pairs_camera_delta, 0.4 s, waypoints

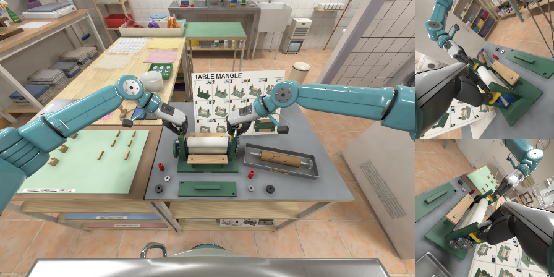R 99 -20 574, -4 50 86, -100 -10 1, 0, tips 16 38 124, 16 55 126, 6 45 63. L -102 -23 575, 9 51 86, -99 -5 14, 0, tips 16 -38 124, 16 -56 125, 6 -45 63. Base. Head 0 50. Camera 594, 0 -64 -77

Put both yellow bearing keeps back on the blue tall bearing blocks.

R: position x=+0 y=+6 z=+8 rotation rx=+0.1 ry=+0.0 rz=+0.0 thumb thumb_x=+2 thumb_y=+10 thumb_z=-3 index index_x=+2 index_y=-10 index_z=-3 middle middle_x=+0 middle_y=+0 middle_z=+0 | L: position x=+0 y=+6 z=+8 thumb thumb_x=+1 thumb_y=-9 thumb_z=-3 index index_x=+1 index_y=+11 index_z=-3 middle middle_x=+0 middle_y=+0 middle_z=+0 | base forward=+0 left=+0 turn_left=+0.0 | head pan=-0.1 tilt=+0.0
